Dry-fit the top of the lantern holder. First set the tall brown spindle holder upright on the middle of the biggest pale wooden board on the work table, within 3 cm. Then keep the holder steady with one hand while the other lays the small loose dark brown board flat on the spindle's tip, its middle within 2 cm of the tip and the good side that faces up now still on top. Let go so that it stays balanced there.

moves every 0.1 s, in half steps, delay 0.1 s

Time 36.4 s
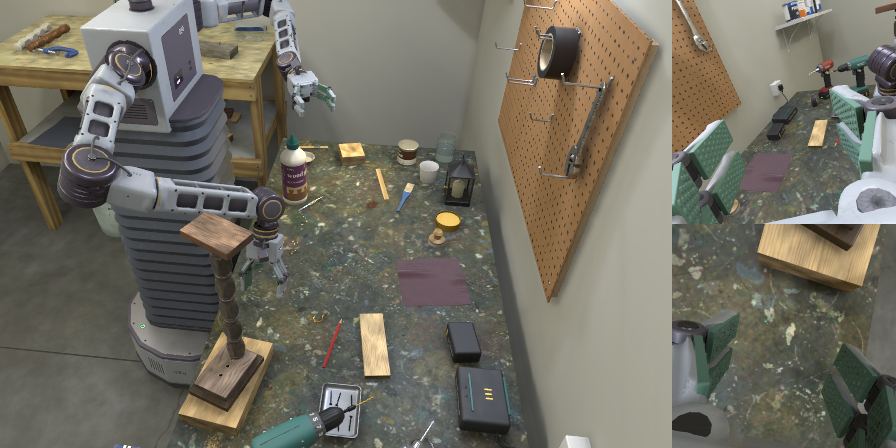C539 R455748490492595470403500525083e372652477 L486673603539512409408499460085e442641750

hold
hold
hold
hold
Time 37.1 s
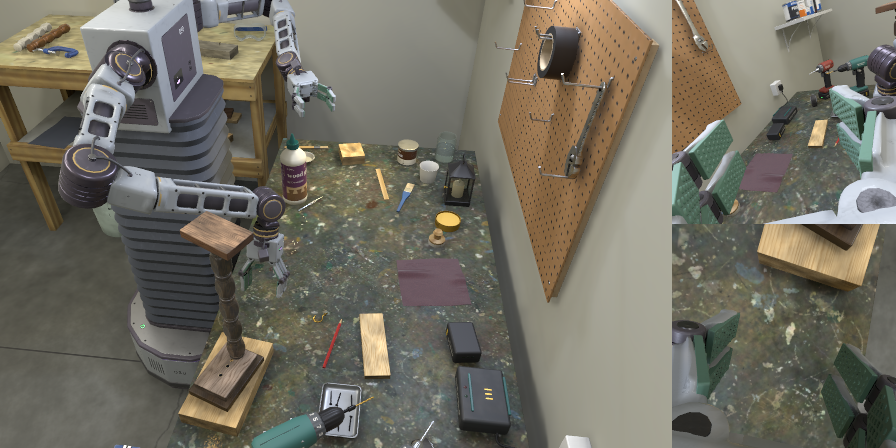C539 R455748490492595470403499525083e372652477 L486673603539512409408499460085e442641750

done
